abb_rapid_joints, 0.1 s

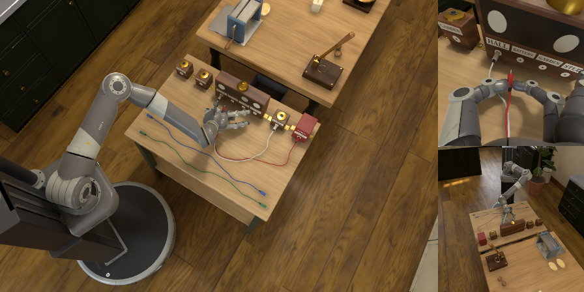R joints -38 78 -60 104 115 88 -61, 768 53 52, 67 43 -60, 59 -80 10, 5, tips 0 -16 158, 30 127 155, 0 12 160, -30 126 155. Torso joints 737. Camera 310 -525 1466, 22 29 -93, 80 -59 0
MoveAbsJ [-37.9,78.0,-59.7,103.6,114.6,87.7,-60.6], vmax, fine, tool0;
g_MoveTo 5.0;
Set_thumb [0.0,-16.1,157.7];
Set_index [30.3,126.6,155.0];
Set_middle [0.0,12.2,160.3];
Set_ring [-30.3,126.0,155.3];
Set_torso [737.1];

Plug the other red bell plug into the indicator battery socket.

MoveAbsJ [-41.4,78.4,-58.9,103.3,124.6,75.1,-51.1], vmax, fine, tool0;
g_MoveTo 0.0;
Set_thumb [0.0,0.5,146.4];
Set_middle [0.0,-14.8,140.7];
